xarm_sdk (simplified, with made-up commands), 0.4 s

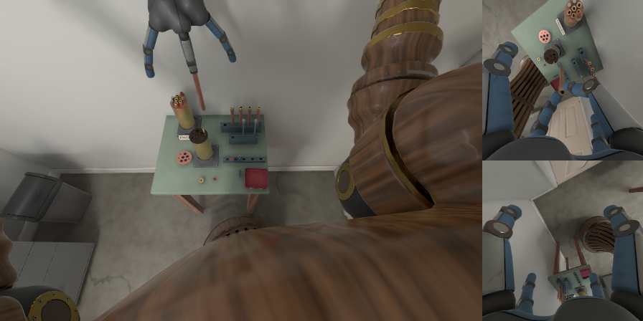R 108 -751 427, 0 0 -100, 0 100 0, 195, tips 0 -110 179, 109 0 179, 0 109 179, -109 0 179. L 569 -70 485, -1 0 -100, 99 -11 -1, 10, tips 0 14 178, 115 0 177, 0 -15 178, -116 0 177. Base. Camera 93 -26 829, 40 -16 -90, -37 -93 0
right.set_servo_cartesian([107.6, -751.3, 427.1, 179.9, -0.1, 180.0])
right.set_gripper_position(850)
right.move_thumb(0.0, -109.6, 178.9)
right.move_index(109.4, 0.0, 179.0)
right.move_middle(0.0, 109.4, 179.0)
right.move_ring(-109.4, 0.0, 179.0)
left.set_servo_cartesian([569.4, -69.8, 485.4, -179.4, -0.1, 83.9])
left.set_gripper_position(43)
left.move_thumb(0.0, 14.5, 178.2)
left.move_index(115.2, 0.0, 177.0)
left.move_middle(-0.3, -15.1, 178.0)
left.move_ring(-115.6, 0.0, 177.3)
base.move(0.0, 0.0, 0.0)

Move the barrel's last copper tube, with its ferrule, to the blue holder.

right.set_servo_cartesian([108.2, -751.2, 427.1, 179.9, 0.0, 180.0])
left.set_servo_cartesian([614.5, -114.8, 418.7, -179.7, 0.1, 83.9])
left.set_gripper_position(0)
left.move_thumb(0.0, -3.0, 167.4)
left.move_middle(-0.2, 8.8, 162.0)
left.move_ring(-115.5, 0.0, 177.4)
base.move(0.0, -0.1, 0.0)
